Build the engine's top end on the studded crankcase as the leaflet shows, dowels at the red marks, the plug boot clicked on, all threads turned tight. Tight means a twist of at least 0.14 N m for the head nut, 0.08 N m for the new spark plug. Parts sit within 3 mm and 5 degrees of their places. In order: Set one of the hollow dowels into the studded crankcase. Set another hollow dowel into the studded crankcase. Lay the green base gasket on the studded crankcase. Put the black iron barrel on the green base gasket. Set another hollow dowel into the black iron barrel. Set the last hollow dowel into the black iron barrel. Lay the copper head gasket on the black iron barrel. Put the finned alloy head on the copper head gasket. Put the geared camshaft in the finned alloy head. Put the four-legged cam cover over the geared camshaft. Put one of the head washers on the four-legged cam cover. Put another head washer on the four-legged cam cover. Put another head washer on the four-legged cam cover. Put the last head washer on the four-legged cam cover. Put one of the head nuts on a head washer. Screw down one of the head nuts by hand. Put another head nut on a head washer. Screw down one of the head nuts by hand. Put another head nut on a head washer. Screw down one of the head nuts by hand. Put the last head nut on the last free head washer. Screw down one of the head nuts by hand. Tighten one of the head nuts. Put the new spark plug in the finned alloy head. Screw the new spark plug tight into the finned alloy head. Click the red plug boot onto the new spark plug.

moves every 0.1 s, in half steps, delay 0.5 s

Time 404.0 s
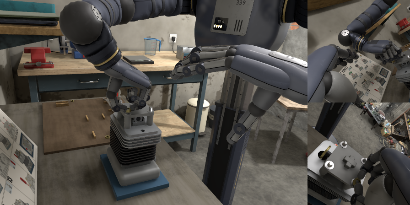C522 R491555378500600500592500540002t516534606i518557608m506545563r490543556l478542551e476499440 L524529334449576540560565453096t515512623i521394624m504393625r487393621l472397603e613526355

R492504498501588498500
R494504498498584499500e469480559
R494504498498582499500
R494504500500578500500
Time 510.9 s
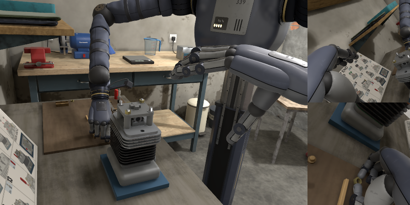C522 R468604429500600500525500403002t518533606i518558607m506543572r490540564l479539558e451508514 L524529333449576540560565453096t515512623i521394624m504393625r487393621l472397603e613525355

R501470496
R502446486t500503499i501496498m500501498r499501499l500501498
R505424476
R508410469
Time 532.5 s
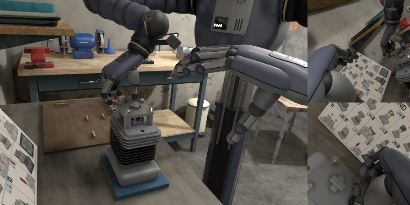C522 R484556393500600501425501434008t518530607i518564608m506543574r490540565l478540558e453493472 L524529333449576540560565453096t515512623i521394624m504393625r487393621l472397603e613525355

R499498497499440497500
R499498497499440497500
R501498496500440500500e501540496
R501500498500440500500t500502500i500498500e503564490
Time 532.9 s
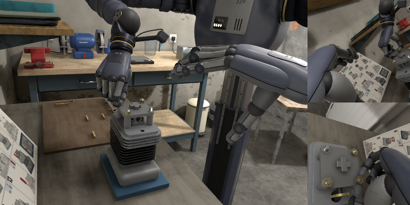C522 R484557393500600501493501400008t518530607i518564608m506543574r490540566l479540559e449486485 L523529334449576540560565453096t515512623i521394624m504393625r487393621l472397603e613525355

R503502499500444500500t499505500i500495500
R503500499498454499500
R500498500500482500500t500500499i500499500
R501502503500516500500t501501498i501498498r500500499
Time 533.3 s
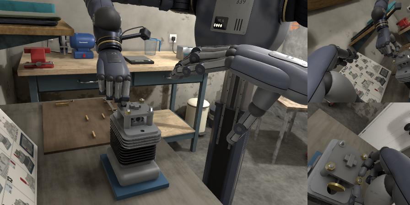C522 R484556392500600500533500406008t518530607i518563608m506543574r490540566l479539559e448484486 L524529333449576540560565453096t515512623i521394624m504393625r487393621l472397603e613525355

R501502504500542500500t501504497i501495497m500500497r500500497l501501498
R499500504500556500500t501507497i501493496e493464521
R499500504500562500500t501506498i501494497m500500497r500500497l501501497
R499500504499564502500m500500497r500500497e498458506
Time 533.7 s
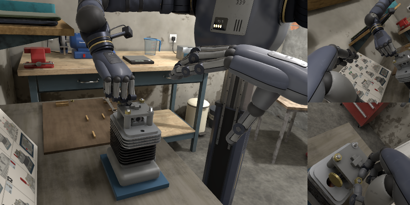C522 R484556391500600500572500430003t517534607i518560608m506543574r490540566l478539559e449494483 L523529333449576540560565453096t515512623i521394624m504393625r487393621l472397603e613525355

R501498504500562500500i501494497m500500497l500500498
R501498503500560500500t500506498i501492497m500500497r500500497l500500498
R501500503500562500500t501506498m500500497l500500498
R501500503499574502500i502491496m500500497r500501497l500501498
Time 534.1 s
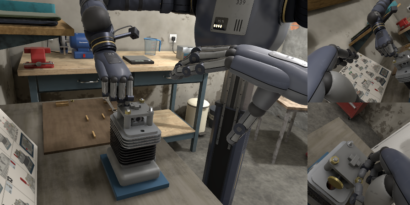C522 R484557392500600500552500415001t518535605i518559607m507543571r490540564l479539558e449490486 L524529333449576540560565453096t515512623i521394624m504393625r487393621l472397603e613525355

R501500503499586502500m500500497r500501497l500501498e511522459
R501500503499598502500m500501498l500501498
R501500503499608502500e528524419
R502500501500608500500i501492496m500501499r500501499l500501499
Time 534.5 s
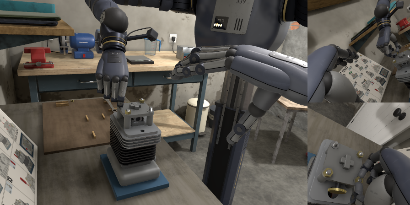C522 R484557392501600501508501400000t518536605i518559607m507543568r490540561l479540555e448485486 L524529333449576540560565453096t515512623i521394624m504393625r487393621l472397603e613525355

R502500501501602503500e540522414
R500500500501586503500t500503499i500497498
R500500500501562503500t500501500i500501500r500499500l500499500
Rt500499500i500502500m500500501
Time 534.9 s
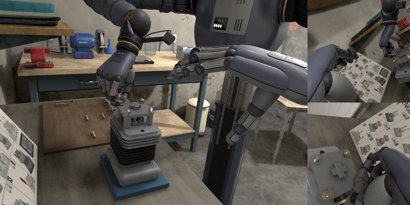C522 R484557393501600500448501414000t518536605i519559608m507544564r490541557l478541552e450490479 L523529334449576540560565453096t515512623i521394624m504393625r487393621l472397603e613525355

R497500501502492501500t501497501i500503500
R497500501500458500500t501497500i500503500e480480529
R498500499500428500500
R500500500500408500500
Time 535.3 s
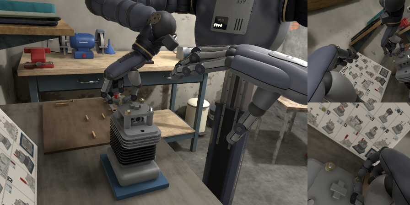C522 R484557393501600500404500471001t517535606i519558608m507545563r490542557l478542551e457495462 L524529333449576540560565453096t515512623i521394624m504393625r487393621l472397603e613525355

R499500502500398500500m500499504r500500503l501499502e463476585
R497498501499392497500i499500500m500499507r500499504l501499505
R498498499499392497500t500499500m500499507r500500507l500500504e476470576
R499498497498402499500m500500505r500500505l500499503e487462548 Le498502499
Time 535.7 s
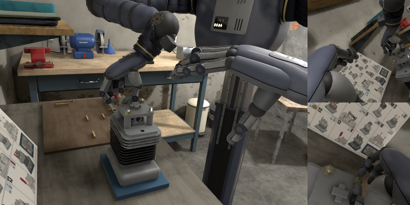C522 R484557393500600500405500470006t518532606i519562608m507545564r490541557l478541551e457495462 L524529333449576540560565453096t515512623i521394624m504393625r487393621l472397603e613525355

R499498497498420499500l500500502
R501498496499434497500m500500502r500500502
R501498498499440497500l500500502
R501498498498440499500
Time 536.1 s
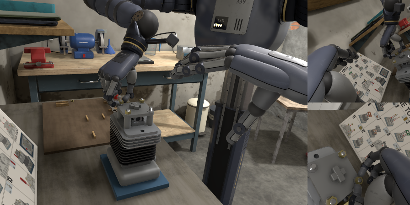C522 R484557393500600501441501419007t518532606i519563608m507544566r490540558l478540553e450490479 L524529334449576540560565453096t515512623i521394624m504393625r487393621l472397603e613525355

R499498497498440499500
R501500496500442500500i500499500r500500501l501500501e500548494 Le498500499
R503500499500446500500t499505501i500495500
R502500501501454498500
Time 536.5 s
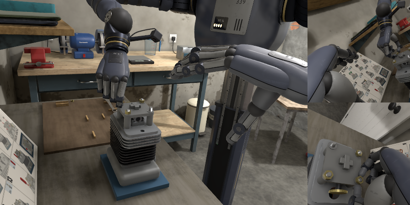C522 R484557393499600501505501400008t518531606i518563608m507543573r490540564l478540557e448483486 L523529334449576540560565453096t515512623i521394624m504393625r487393621l472397603e613525355

R500498500500480500500t500504500
R500500500500512500500t500499498i500498498
R499500502500536500500t501502497i501495497m500500498r500500498l500500498
R499500504500550500500t501506496i502493495m500500497r500500497e495462515
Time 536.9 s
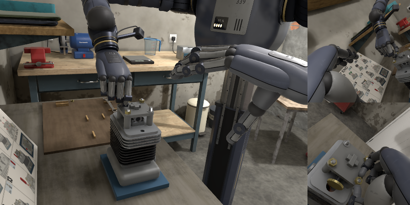C522 R484556392500600500552500415007t518531606i518563608m507543574r490540565l478539559e449487485 L524529334449576540560565453096t515512623i521394624m504393625r487393621l472397603e613525355

R499500504499556502500t501504498i501495497m500500497l500500497
R499500504499558502500t501504499i501494497m500500497r500500497e503454499
R499498504500558500500t501504499i501493497m500500497r500500497l501501498
R501498504500558500500t501505498m500500497l501501498
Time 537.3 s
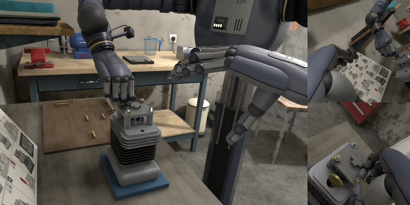C522 R484556392500600500564500423003t517534607i518559608m507543574r491540566l479539559e449491484 L523529333449576540560565453096t515512623i521394624m504393625r487393621l472397603e613525355

R499500504500560500500t501506497i502491496m500500497r499500497l500501498
R501500504500570500500t501507497m500500497l500500498
R501500504499586502500i501491496m500500497r500501497l500500498
R501500503499600502500t500506498l500501498
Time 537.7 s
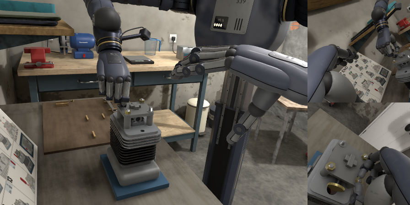C522 R484557392500600501534501406001t518535605i519559607m507543571r491540563l479540557e449482485 L524529333449576540560565453096t515512623i521394624m504393625r487393621l472397603e613526355

R501500503499608502500t500505498i500492496m500501498r500501498e528520419
R501500503499606502500r499501498l500501499
R501500503501600503500t500504498i501494496m500501499
R501500503502586501500t501503499i501497498e536522432
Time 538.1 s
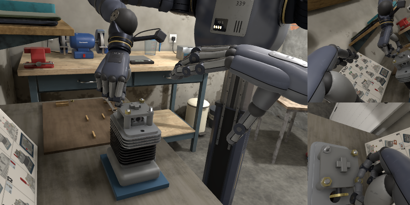C522 R484557392501600501482501402001t518535605i520559608m507543566r490540560l479541554e449484484 L524529333449576540560565453096t515512623i521394624m504393625r487393621l472397603e613526355

R499500502502562501500t500501500i500499500m500499501r501500501
R499500502502538501500t500499500i500502500
Rt500498501i499503500
Rt500497500i499504500
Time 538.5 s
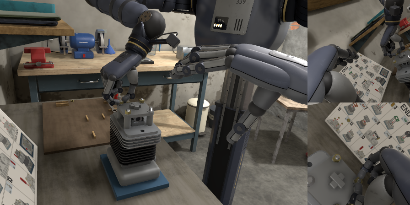C522 R484557393501600499419500441001t518535606i518558608m507544564r490541557l478542552e454489469 L524529333449576540560565453096t515512623i521394624m504393625r487393621l472397603e613525355

R499500502500500500500t500496501i499504500
R500500500
Rt500499499m500500502r499499502l500499502
Rt500500499m500500506l500498504
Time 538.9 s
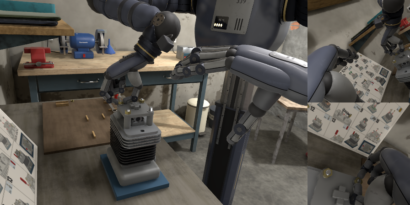C522 R484556393500600500401500484002t518534606i518559608m507544564r490541557l478542551e459493458 L524529333449576540560565453096t515512623i521394624m504393625r487393621l472397603e613525355

Rm500500506r500499506l500499504
Rm500500506l500500503
Rm500500504r500499503l500500503
Rr500500502
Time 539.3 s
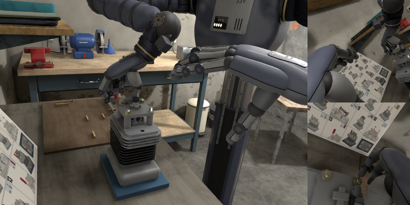C522 R484557393500600500401500488008t518530607i518563608m507543564r491541557l478542552e460493458 L523529334449576540560565453096t515512623i521394624m504393625r487393621l472397603e613525355

R500500500500492500500t500501500i500499499m499501502r500500503l501499503
R500500500500478500500r500500502l501499502
R499500502500456500500
R499500502500428500500e469474553
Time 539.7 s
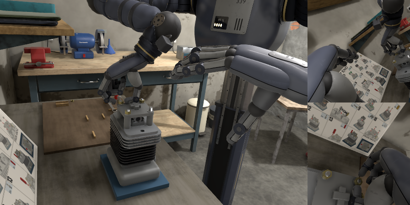C522 R484557393500600500401500488009t518530606i517564608m507543571r490540563l478540556e460493458 L524529333449576540560565453096t515512623i521394624m504393625r487393621l472397603e613525355

R497500501500406500500
R497498501500394500500
R500498500498390499500e467478584
R500498500499392497500
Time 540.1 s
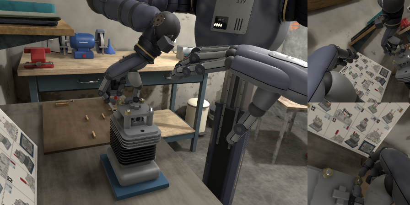C522 R484557393500600500402500480009t518530606i518564608m506544574r490540566l479539559e459493459 L524529333449576540560565453096t515512623i521394624m504393625r487393621l472397603e613525355

R500500500499402497500e489460547
R499500497499422497500
R499498496498438499500
R499498497498446499500
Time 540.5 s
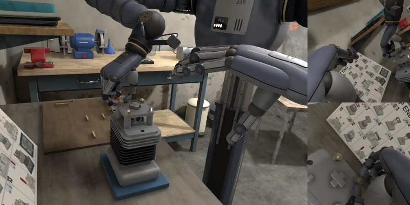C522 R484557393500600501427501432008t518530606i518564608m506544574r490540566l479539559e452488474 L524529333449576540560565453096t515512623i521394624m504393625r487393621l472397603e613525355

R499498497501448498500
R499498497500446500500
R501500498498444499500e497544503
R503500499499444497500
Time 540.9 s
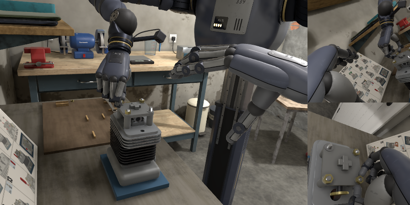C522 R484557393500600501494501400008t518530606i518564608m506544574r490540566l479539559e449481484 L523529334449576540560565453096t515512623i521394624m504393625r487393621l472397603e613525355

R503500499501448498500t500504500i501495500
R501498498500454500500e505548485
hold
R501504503500510500500t500502500i500498500
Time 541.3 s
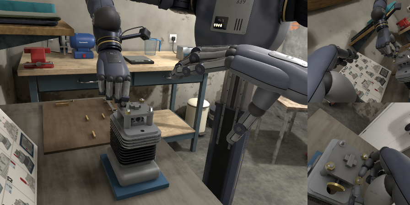C522 R484557392499600501539501408008t518530606i518564608m506544574r490540566l479539559e449479484 L524529334449576540560565453096t515512623i521394624m504393625r487393621l472397603e613525355

R501504504500536500500t500499500i499500500e495478515
R501502504499550502500t500500499i500497499m500500499
R499500504499556502500t501503498i501494497m500500497r500500497l500500497e496454511
R497500503500556500500t500504498e501444503 Le500500500
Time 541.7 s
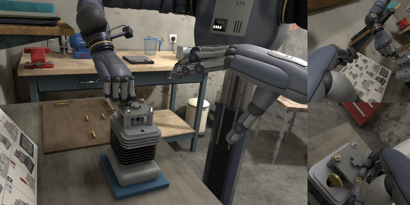C522 R484556391500600500571500429004t518533606i518560608m506544574r490540566l479539559e449490482 L523529333449576540560565453096t515512623i521394624m504393625r487393621l472397603e613526355

R497500503500556500500t500505498i501493497m500500497r500500497l501500497
R499500504500556500500m500500497r500500497l501501498
R499500504500556500500t501505498i501493497m500500497r500500497l501501498
R499500504500558500500t501507497i501491496m500500497r500500497l500500498
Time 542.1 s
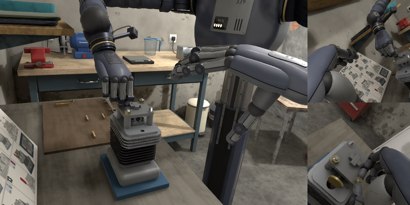C522 R484557392500600500555500416004t517533606i518560608m506544574r490540566l479539559e449487484 L524529334449576540560565453096t515512623i521394624m504393625r487393621l472397603e613525355

R499500504500572500500i502491496m500500497r500500497l500500498
R501500504499586502500m500500497l500500498e507522464
R501500503499598502500t501506498m500500497r500501498l500501498
R501500503500608500500t501505498i501492496m500500497e528522419
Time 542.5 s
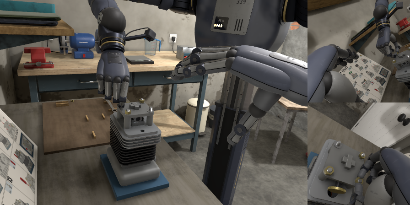C522 R484557392500600500516500401002t517535605i518559608m506544570r491540562l479540556e449479484 L524529333449576540560565453096t515512623i521394624m504393625r487393621l472397603e613525355

R501500503502608501500m500501498l500501499
R501500503502602501500t500504499i500494497r499501499
R502500501502584501500t500502499i501497498e535520434
R501500503502560501500t500501500i501500500m500499501r500500501
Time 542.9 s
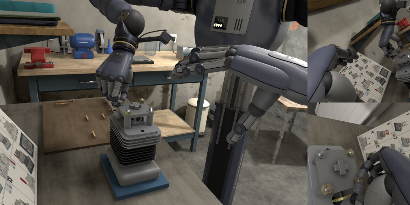C522 R484557393500600500464500407001t518535605i519559608m506544566r491539559l479540553e450484480 L524529333449576540560565453096t515512623i521394624m504393625r487393621l472397603e613525355

R499500502502526501500t500499500i500502500r501499501
R499502502502488501500t500497500i500503500
R497502501502452501500t500496501i500503500
R497500501500426500500t500497501e471476552
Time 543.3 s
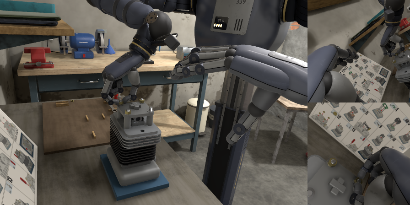C522 R484557393501600500413500451002t518534606i518558608m506545563r491540557l479541552e456489464 L524529333449576540560565453096t515512623i521394624m504393625r487393621l472397603e613525355

R500498500500408500500t500500499i500502500m500500504r500500502l500498502
R500500500500396500500t500501499i499502499m500500506r499500504l500499503
R499500502501390498500i499501499m500500506r499499504l500499503e469478587 Le502500501
R500500500501388498500m500500506r499501504e477466574
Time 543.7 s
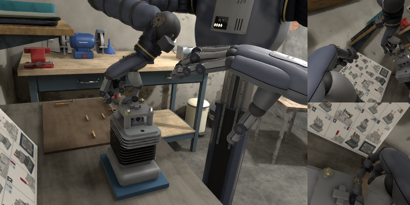C522 R484557393500600500402500479004t518533606i519560608m506544564r491540558l479541552e459491459 L524529333449576540560565453096t515512623i521394624m504393625r487393621l472397603e613525355

R501498498499404497500r500501504l500500503e490458545 Le500500500
R499498497497428497500l500500503
R499498497499442497500m500500502r500500502
R499498497499446497500m500500501r500500501l500500502
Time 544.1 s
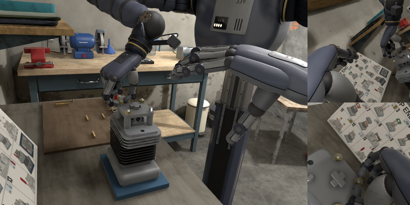C522 R484557393499600501435500424007t518531606i519563608m506544567r491540560l478540553e452486473 L524529334449576540560565453096t515512623i521394624m504393625r487393621l472397603e613525355

R501500498498448499500
R499498497500448500500
R501498498500448500500l501499501e495554503
R503500499498448499500t500503500i500497500e494572506
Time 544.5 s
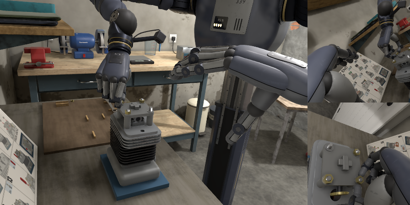C522 R484557393500600501500501400007t518531606i518564608m506543573r490540565l478540557e449479483 L523529334449576540560565453096t515512623i521394624m504393625r487393621l472397603e613525355

R502502501498452499500t499505500i500495500
R500500500500460500500
R500500500500490500500t500501500i500499499
R502500501500522500500t501503498i501496497m500500498r500500498l500500498
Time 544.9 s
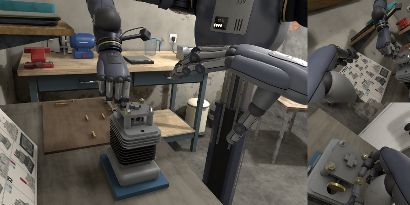C522 R484557392500600501538501408007t518531606i518564608m506543574r490540566l478540559e450477483 L524529334449576540560565453096t515512623i521394624m504393625r487393621l472397603e613525355

R501500503500540500500t501506496i501494496m500500497r500500497e499464510
R499500502500548500500m500500497l501500497
R499498502500552500500t501507497i501493497m500500497r500500497
R499498502500552500500t501506498i501494498m500500497r500500497l501501497e507446492
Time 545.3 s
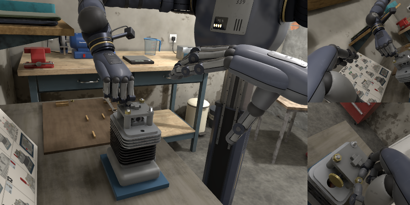C522 R484557392500600500565500424003t517534606i518561608m506543574r490540566l479539560e449489483 L523529334449576540560565453096t515512623i521394624m504393625r487393621l472397603e613525355

R501498503500552500500i501493497m500500497
R501498503502554501500i501494497m500500497r500500497l500500498
R501500503500554500500m500500497l500500498
R501500503500560500500t501506497i501493496m500500497r500501497l500500498
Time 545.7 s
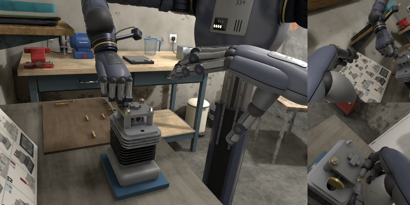C522 R484557392500600500551500414001t517535605i518560607m506543572r490540564l479539558e449483484 L523529334449576540560565453096t515512623i521394624m504393625r487393621l472397603e613526355

R501500503500578500500t501507497i501492496m500500497l500501498
R501500503500594500500m500501498
R501500503499604502500r499501499l500501499e522524429
R502500501501608503500
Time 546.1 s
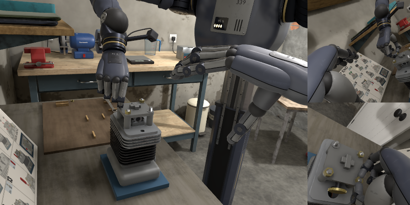C522 R484557392500600501510501400000t517536605i518559607m506543567r491540560l479540554e450476483 L524529333449576540560565453096t515512623i521394624m504393625r487393621l472397603e613525355

R500500500502604501500e538522413
R500500500502594501500t501506497i501494497m500501499r500501499l500501499
R499500502502572501500t500502499i500498499m500500499r500500499l500501500
R497500501502550501500t501500500i500501500m500499500r500499500l500499500e521512465
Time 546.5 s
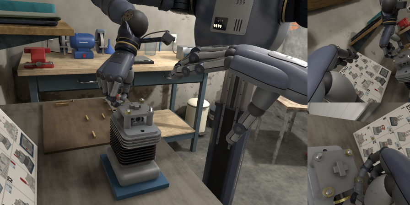C522 R484557393501600500455500411000t518536605i518559607m506544564r491541557l479540552e450483478 L523529334449576540560565453096t515512623i521394624m504393625r487393621l472397603e613525355

R497500501502526501500t501498500i500502500m500499501r500499501l500499501
Rt501497501i500504500
Rt500498500
Rt500498500
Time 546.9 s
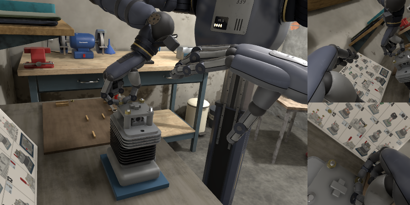C522 R484557393500600500406500465001t517535606i518559608m506545563r490542557l478541551e457487461 L524529333449576540560565453096t515512623i521394624m504393625r487393621l472397603e613525355

hold
Rt500499499
Rt500500499
hold
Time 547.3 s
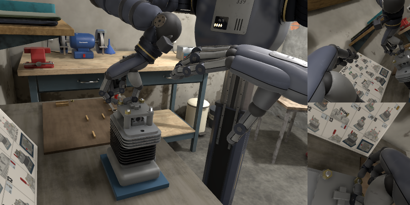C522 R484557393500600499401500488005t518533606i518561608m506544564r490541557l478541552e460489457 L524529333449576540560565453096t515512623i521394624m504393625r487393621l472397603e613525355

hold
Rm500500501r500500501
Rt500500501i500501500m500500505r500499503l501498503
Rt500499501m500500506r500499505
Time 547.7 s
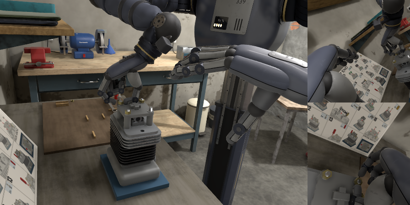C522 R484557393500600500401500488008t518531606i518563608m506544564r490541557l478541552e460489457 L524529333449576540560565453096t515512623i521394624m504393625r487393621l472397603e613525355

Rm500500506
Rt500501500i500499500r500500503l501500502
R500500500500488500500t500501500
R500500500500470500500l500500501
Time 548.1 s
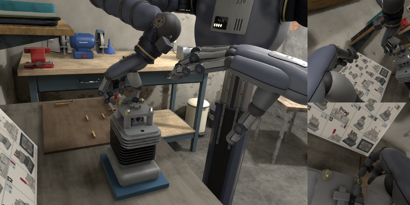C522 R484557393500600500401500488008t518531605i518563608m506544564r490541558l478541552e460489457 L524529333449576540560565453096t515512623i521394624m504393625r487393621l472397603e613525355

R499498502500444500500m500500501r500500501l500500501
R499498502500418500500m500500502r500500502l500500502e466478563
R497500501500402500500m500500502e463474577
R498498499499392497500t500499500m500500502r500500502l500500502
